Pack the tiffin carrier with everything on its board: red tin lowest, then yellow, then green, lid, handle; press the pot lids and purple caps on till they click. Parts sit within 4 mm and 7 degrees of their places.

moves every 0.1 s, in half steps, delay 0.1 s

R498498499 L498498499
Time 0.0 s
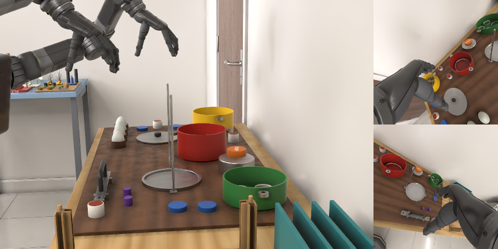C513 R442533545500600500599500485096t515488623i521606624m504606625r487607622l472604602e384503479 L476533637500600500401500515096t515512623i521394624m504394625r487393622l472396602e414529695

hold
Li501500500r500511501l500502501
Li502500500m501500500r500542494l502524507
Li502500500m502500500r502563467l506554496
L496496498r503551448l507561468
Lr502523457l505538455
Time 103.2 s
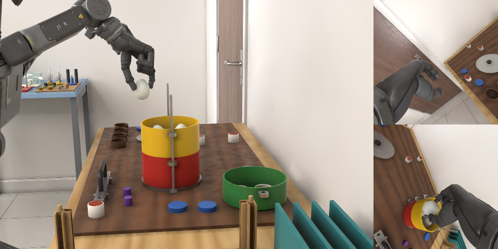C513 R477548561518595474581500558020t515522624i515570625m507545563r490542556l478542551e387529522 L440537720526597497404526509025t515473625i523434625m507433625r490460566l478461559e354523779

R583522424497470496500
R583526428497466496500e540508523
R571540438497470496500e538510522
R550562452497478496500e527520514
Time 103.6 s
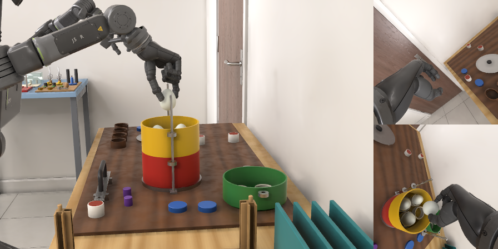C513 R492554549524594478569500573020t515522624i515570625m507545563r490542556l478542551e394531526 L440537720526597497404526509025t515473625i523434625m507433625r490460566l478461559e354523779

R529572470496486498500
R512564486
R501542498
R496526500t501507498i501492498
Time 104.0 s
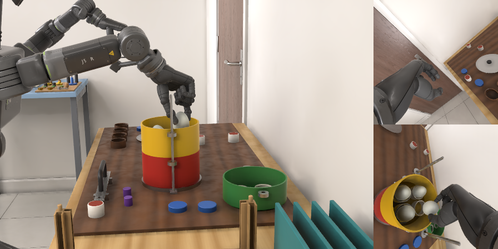C513 R496568545526594478564500577020t515522624i515570625m507545563r490542556l478542551e395536526 L440537720526597497404526509025t515473625i523434625m507433625r490460566l478461559e354523779

R496510503t500504499i500495499m500500501r500500501
R497504501m500499502l501499501
Rt500506499m500499503r500500502l501499502
hold
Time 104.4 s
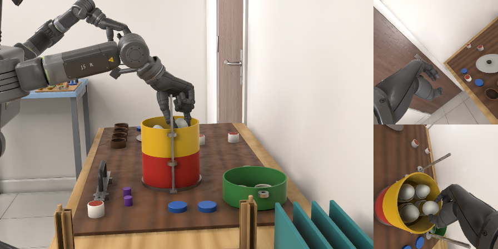C513 R496569545526594478564500577021t515521624i515569625m507544565r490542557l479541552e395537526 L440537720526597497404526509025t515473625i523434625m507433625r490460566l478461559e354523779

hold
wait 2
R498496504
hold
R498496504
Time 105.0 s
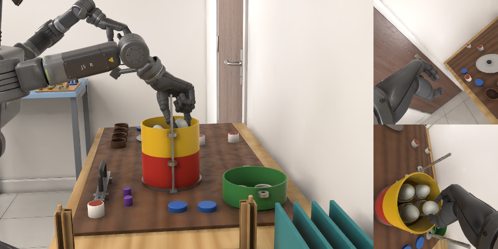C513 R496569545526594478564500577020t515521624i515569625m507544566r490542558l479541553e395537526 L440537720526597497404526509025t515473625i523434625m507433625r490460566l478461559e354523779

hold
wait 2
R499506502
R501516503
R501524503
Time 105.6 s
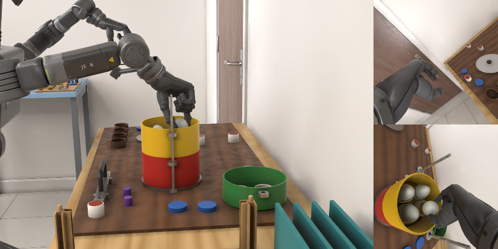C513 R496571546526594478564500577020t515521624i515569625m507544566r490542558l479541553e395538526 L440537720526597497404526509025t515473625i523434625m507433625r490460566l478461559e354523779

R499524502
R497520501
R498514499
R498508499
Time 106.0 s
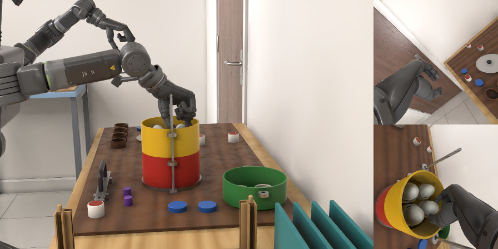C513 R497576546526594478564500577020t515521624i515569625m507544566r490542558l479541553e395540525 L440537720526597497404526509025t515473625i523434625m507433625r490460566l478461559e354523779

R497504501
hold
hold
hold
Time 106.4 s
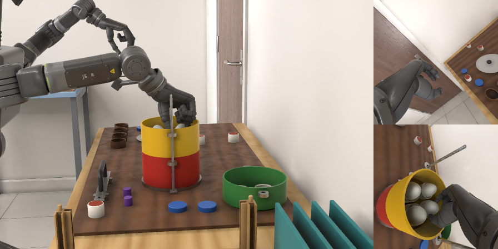C513 R497577546526594478564500577020t515521624i515569625m507544566r490542558l479541553e395540525 L440537720526597497404526509025t515473625i523434625m507433625r490460566l478461559e354523779

hold
Rt500505499m500500501r500499501l500500501
Rt500502500i500498500
Rt500499500i500501500m500500499r500500499l500500499
